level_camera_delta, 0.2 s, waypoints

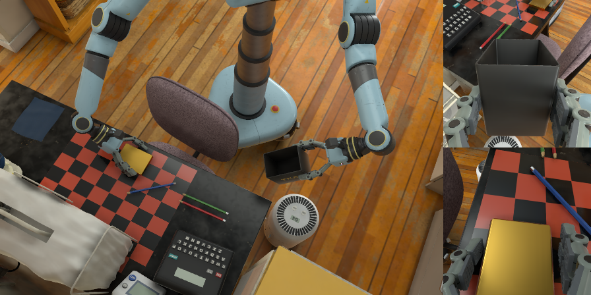R -279 1140 415, 70 63 -34, -33 -14 -93, 92. L 228 978 350, -81 58 -5, -7 0 100, 77. Camera 1153, 0 93 38, 100 0 0

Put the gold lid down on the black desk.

R498503501499499500499 L499500499500501500490
